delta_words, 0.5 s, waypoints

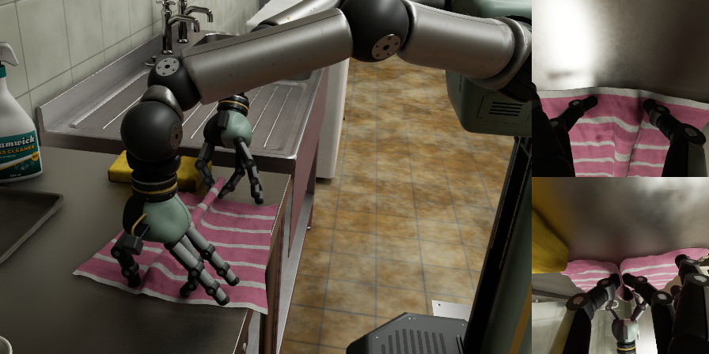R -72 488 920, -14 75 -64, 98 0 -22, 0, tips 0 -7 146, 23 78 145, 0 9 148, -23 78 145. L -133 507 659, 0 100 -2, -97 1 25, 61, tips 0 41 144, 23 -103 129, 0 -38 146, -23 -103 129. Camera 529, 2 45 89, 100 -4 0

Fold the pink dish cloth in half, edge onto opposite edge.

R left 2 down 2 tipaway 0t500515493i500500500m500479490r500500500 L down 6 tipright 1 open 2t500500500i500500500m500499501r500500500
